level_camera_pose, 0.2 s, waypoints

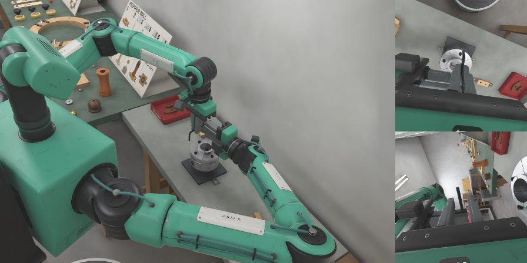R 61 768 895, -68 0 74, 0 100 1, 25. L 35 765 875, -1 100 0, -67 -1 74, 4. Base. Camera 1855, 3 66 75, 100 -5 0
R515692474432500574500600501025 L509691469499600500433499574004 B500500500

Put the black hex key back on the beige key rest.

R515692474433500574500600500000 L509691469499600500433499574026
